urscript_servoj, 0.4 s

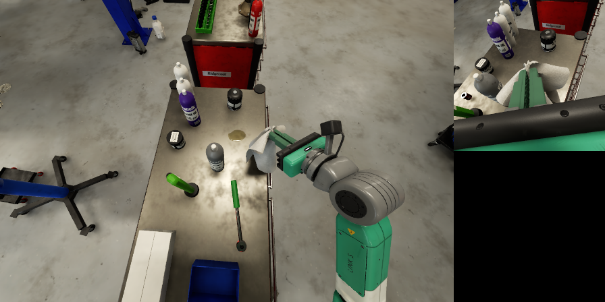R joints -83 -48 106 129 -104 67 -14, 455 -117 1279, 73 47 -50, 54 -84 -1, 3. Torso joints 363. Base. Camera 256 4 1651, 36 2 -93, 7 -100 0
servoj([-1.4538, -0.8393, 1.8496, 2.2511, -1.8086, 1.1741, -0.2380])
rq_move(247)
set_torso([0.363])
set_base([0.000, 0.000, 0.0000])

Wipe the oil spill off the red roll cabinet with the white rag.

servoj([-1.4541, -0.8393, 1.8499, 2.2506, -1.8079, 1.1737, -0.2391])
rq_move(255)
set_base([-0.001, 0.000, 0.0000])
